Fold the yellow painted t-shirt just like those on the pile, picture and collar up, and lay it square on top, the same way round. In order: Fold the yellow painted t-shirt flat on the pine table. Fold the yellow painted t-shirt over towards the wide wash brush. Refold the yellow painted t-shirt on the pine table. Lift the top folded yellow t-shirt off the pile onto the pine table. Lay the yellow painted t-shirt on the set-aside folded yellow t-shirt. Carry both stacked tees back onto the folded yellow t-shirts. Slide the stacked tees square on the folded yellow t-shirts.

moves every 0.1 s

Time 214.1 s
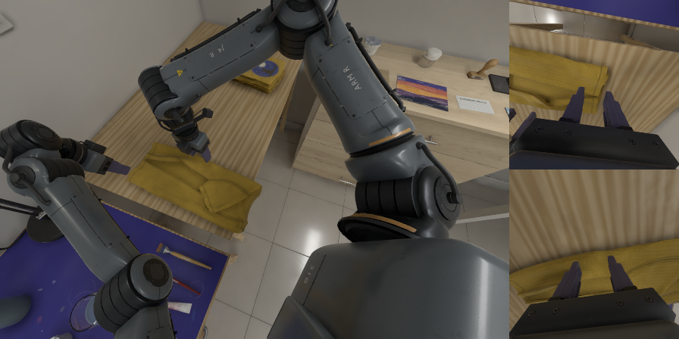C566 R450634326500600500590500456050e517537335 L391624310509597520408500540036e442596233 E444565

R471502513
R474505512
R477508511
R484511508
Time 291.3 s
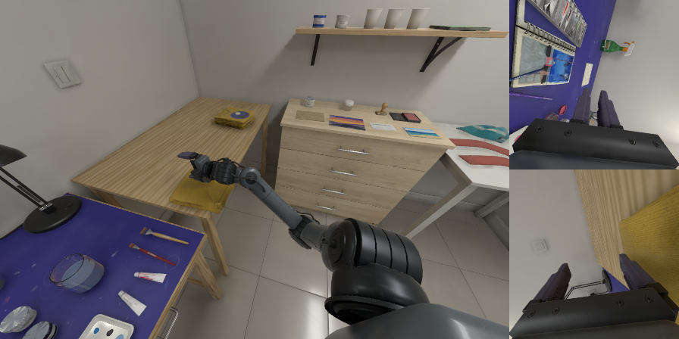C543 R431613382418526551522597486090e545645325 L377597184409541510460409505018e463645137 E428542

R504500517 B497515502
R503500516 B497515502
R503500516 B497514501
R503499515 B496513501
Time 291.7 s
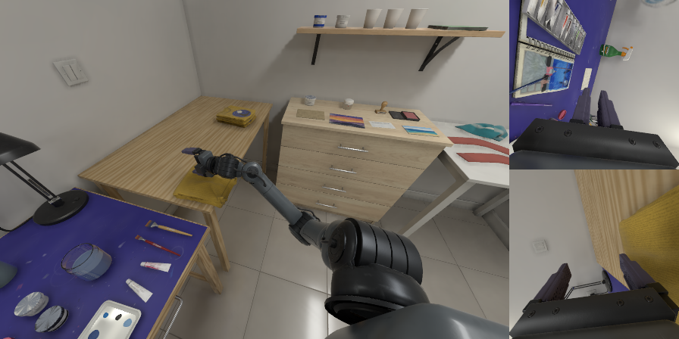C543 R432613389418526551522597486090e545643327 L377597184409541510460409505018e463645136 E428542

R504500515500501500500 B496513502
R504500514 B497513502
R503500513 B498512501
R502500512 B497511501
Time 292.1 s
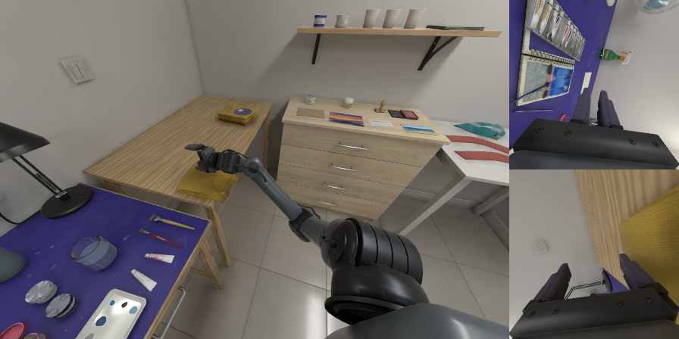C543 R434613395419526552522597486090e545642329 L377597184409541510460409505018e463645136 E428542

R502500513 B497511502
R503500512 B498510502
R503500510 B498509501
R502499509500501500500e497499501 B498509501
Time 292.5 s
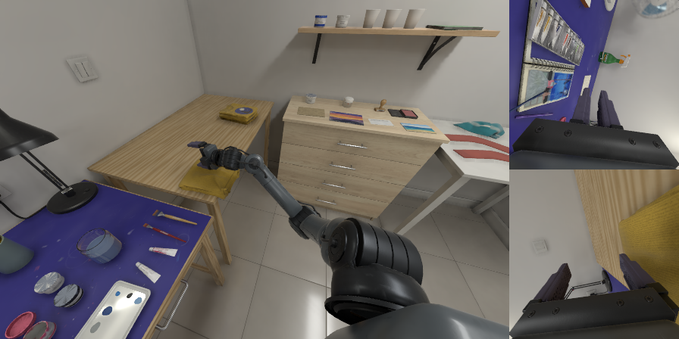C543 R435613400419526552522597486090e545640331 L377597184409541510459409505018e463645136 E428542

R502500510 B498508501
R501501508 B498507501
R502500507 B498507501
R502500507 B498506500
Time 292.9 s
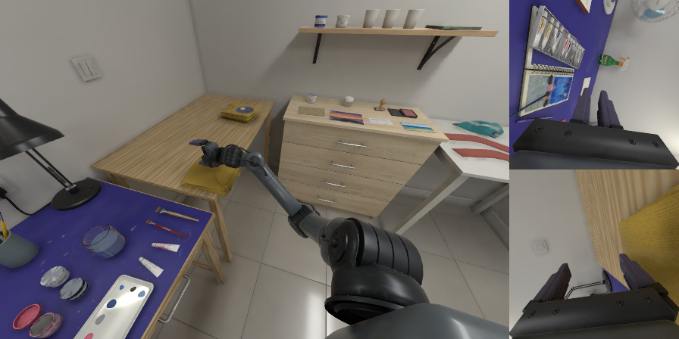C543 R436613404419526553522597486090e544639332 L377597184409541510459409505018e463645136 E428542

R501500506 B499505500
R501499505 B499504501
R501499504 B499504501
R501500503
